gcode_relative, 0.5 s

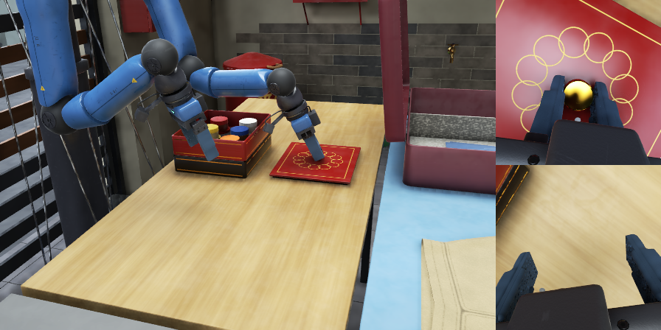R 393 -174 145, 23 26 -94, 73 -68 -1, 94. L 601 122 34, 42 13 -90, 30 -95 0, 29. Base. Camera 835 -1091 526, -31 87 -39, 94 33 -4

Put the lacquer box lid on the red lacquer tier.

T2 G91 G1 X-2.2 Y0.2 Z59.6 A0.0 B0.0 C0.0 S18.3
